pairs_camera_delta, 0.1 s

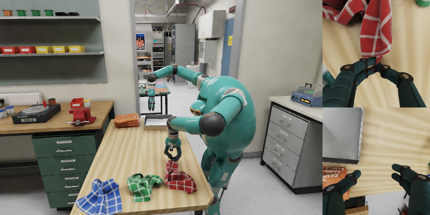R -84 6 1417, -6 100 8, 25 9 -96, 70, tips 0 -44 145, 12 43 147, -12 43 146. L 68 298 1067, 1 93 38, -97 -8 23, 0, tips 0 5 141, 12 -7 144, -12 -6 144. Base. Camera 668, -2 -95 -32

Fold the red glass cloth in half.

R: position x=-3 y=-1 z=-3 rotation rx=-4.2 ry=+6.3 rz=-0.8 grip=+1 thumb thumb_x=+0 thumb_y=-1 thumb_z=+1 index index_x=+0 index_y=+1 index_z=+0 middle middle_x=+0 middle_y=+0 middle_z=-1 | L: position x=-4 y=-23 z=+0 rotation rx=+2.6 ry=-0.7 rz=+1.0 thumb thumb_x=+0 thumb_y=-19 thumb_z=-12 index index_x=+0 index_y=+18 index_z=-9 middle middle_x=+0 middle_y=+17 middle_z=-9 | base forward=+0 left=+0 turn_left=+0.0
